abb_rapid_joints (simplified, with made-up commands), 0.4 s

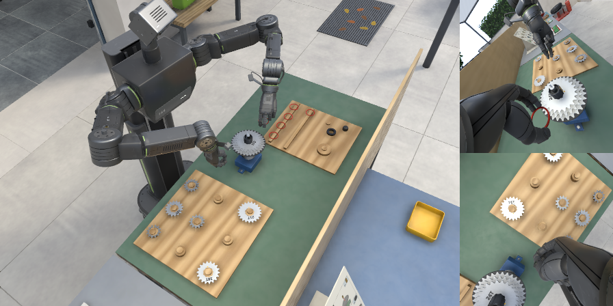R joints 118 39 -115 112 -63 61 -28, 454 -41 197, -2 82 -57, 1 -57 -82, 1, tips 18 56 92, 17 69 106, 3 70 106, -8 27 57, -17 28 51. L joints 102 67 -94 121 101 -58 -3, 450 174 203, -3 -1 -100, -55 84 1, 37, tips 13 -15 104, 20 -64 105, 5 -64 105, -8 -34 51, -18 -33 46. Torso joints 717. Base. Camera 1067 -626 1259, -45 44 -78, 74 67 -4
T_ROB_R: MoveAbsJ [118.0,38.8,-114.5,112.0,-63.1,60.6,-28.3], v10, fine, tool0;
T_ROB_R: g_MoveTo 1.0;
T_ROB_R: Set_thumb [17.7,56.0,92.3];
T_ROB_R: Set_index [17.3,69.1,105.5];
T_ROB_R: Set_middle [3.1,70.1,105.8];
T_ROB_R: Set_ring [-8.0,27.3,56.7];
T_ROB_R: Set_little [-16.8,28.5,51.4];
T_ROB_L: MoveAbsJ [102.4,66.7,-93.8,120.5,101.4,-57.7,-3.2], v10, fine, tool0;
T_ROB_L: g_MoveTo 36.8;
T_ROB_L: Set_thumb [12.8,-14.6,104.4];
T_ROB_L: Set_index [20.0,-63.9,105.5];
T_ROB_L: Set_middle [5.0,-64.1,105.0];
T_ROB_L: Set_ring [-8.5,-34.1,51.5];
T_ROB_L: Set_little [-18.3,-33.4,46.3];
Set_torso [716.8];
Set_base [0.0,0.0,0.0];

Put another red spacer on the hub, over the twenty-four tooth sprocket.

T_ROB_R: MoveAbsJ [118.1,38.8,-114.5,112.0,-63.0,60.6,-28.3], v10, fine, tool0;
T_ROB_R: g_MoveTo 0.4;
T_ROB_R: Set_thumb [18.0,55.6,92.5];
T_ROB_R: Set_index [18.1,69.0,104.8];
T_ROB_R: Set_middle [3.1,69.9,105.7];
T_ROB_R: Set_ring [-7.8,27.0,57.4];
T_ROB_R: Set_little [-15.6,28.4,51.8];
T_ROB_L: MoveAbsJ [103.6,55.5,-95.2,122.2,97.5,-54.4,6.6], v200, fine, tool0;
T_ROB_L: g_MoveTo 21.9;
T_ROB_L: Set_thumb [12.8,-19.5,103.7];
T_ROB_L: Set_index [19.9,-62.3,105.3];
T_ROB_L: Set_middle [5.0,-60.8,104.2];
T_ROB_L: Set_ring [-8.6,-34.3,51.8];
T_ROB_L: Set_little [-17.8,-33.3,46.8];
